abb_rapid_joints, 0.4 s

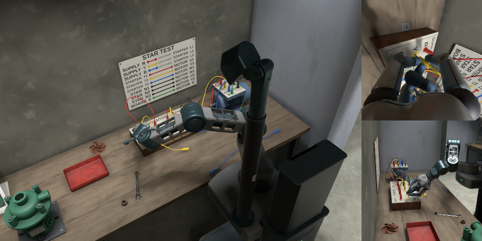R joints 26 -95 64 61 61 33 68, 625 282 870, 69 -25 -68, 43 -61 66, 0, tips 0 -16 157, 24 0 161, 0 -24 98, 0 0 150. Torso joints 564. Base. Camera -532 624 2006, 67 -32 -67, -49 -87 -7
MoveAbsJ [26.1,-94.7,63.8,60.9,61.1,32.7,68.2], vmax, fine, tool0;
g_MoveTo 0.0;
Set_thumb [0.0,-16.3,157.1];
Set_index [24.0,0.0,161.3];
Set_middle [0.0,-23.7,98.1];
Set_ring [0.5,0.0,150.3];
Set_torso [564.4];
Set_base [0.0,0.0,0.0];

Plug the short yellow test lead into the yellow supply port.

MoveAbsJ [27.9,-95.1,64.5,61.2,59.1,31.3,69.1], vmax, fine, tool0;
Set_thumb [0.0,-15.5,156.7];
Set_index [5.6,0.0,153.4];
Set_middle [0.0,-23.9,97.9];
Set_ring [9.4,0.0,144.4];
